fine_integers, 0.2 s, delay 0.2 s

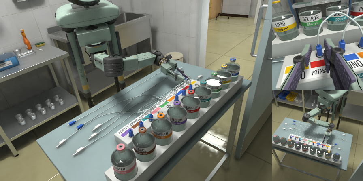R 608 397 107, 91 32 -26, 29 -95 -13, 26. Base. Camera 1464 -99 666, -82 21 -53, 31 94 -12
60786,39721,10660,-22793,-2236,-17078,2590,0,0,0

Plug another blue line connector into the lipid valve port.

58472,40565,12965,-24828,271,-13921,2593,0,-1,-1
